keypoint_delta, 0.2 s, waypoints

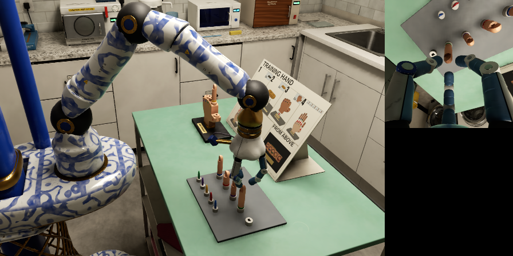R 144 591 711, 0 100 0, 66 0 75, 25, tips 0 -21 147, 18 11 147, -18 10 146. Base. Camera 715, 0 52 86, 100 -1 0

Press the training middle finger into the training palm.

R500515500503500503497500497t500501499i500500500m500499499 B500500501
